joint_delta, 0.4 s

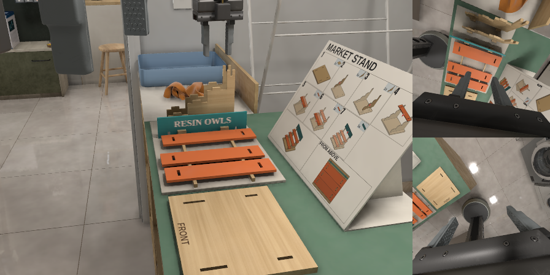R joints 136 27 -118 110 -72 36 168, 481 -218 419, 0 0 -100, 0 -100 0, 110. L joints 125 57 -134 104 -72 14 67, 475 467 254, 0 0 -100, 90 43 0, 46. Torso joints 846. Camera 593 -494 473, -14 90 -42, 99 15 0

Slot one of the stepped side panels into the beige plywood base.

R502504499503498502498500 L434579513454508446025493
